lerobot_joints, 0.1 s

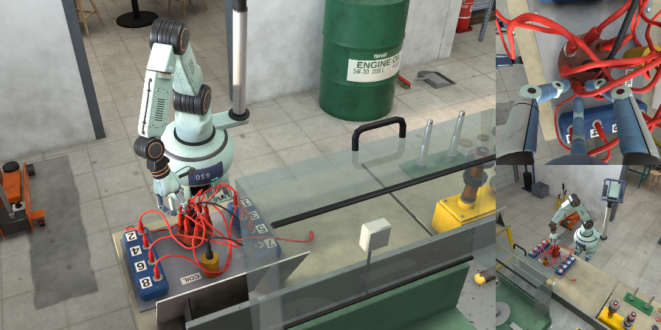R joints 37 18 124 37 37 -33, 344 -178 137, 18 23 -96, 81 -58 1, 28, tips 0 -23 146, 17 10 146, -20 12 146. Torso joints 282. Base. Camera 1617 -423 1280, -74 29 -60, 38 92 -3
{"j1.pos": 37.0, "j2.pos": 18.4, "j3.pos": 124.4, "j4.pos": 37.5, "j5.pos": 37.1, "j6.pos": -32.8, "grip.pos": 19, "thumb_x.pos": 0.0, "thumb_y.pos": -23.0, "thumb_z.pos": 146.3, "index_x.pos": 17.0, "index_y.pos": 10.0, "index_z.pos": 146.1, "middle_x.pos": -19.5, "middle_y.pos": 11.5, "middle_z.pos": 146.4, "t1.pos": 281.8, "forward.pos": 0.0, "left.pos": 0.0, "turn_left.pos": 0.0}

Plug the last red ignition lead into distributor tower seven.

{"j1.pos": 31.3, "j2.pos": 17.7, "j3.pos": 123.6, "j4.pos": 22.9, "j5.pos": 33.7, "j6.pos": -15.2, "grip.pos": 22, "thumb_x.pos": 0.0, "thumb_y.pos": -22.9, "thumb_z.pos": 146.2, "index_x.pos": 21.9, "index_y.pos": 11.0, "index_z.pos": 147.2, "middle_x.pos": -19.1, "middle_y.pos": 11.1, "middle_z.pos": 145.8, "t1.pos": 281.7, "forward.pos": 0.0, "left.pos": 0.0, "turn_left.pos": 0.0}
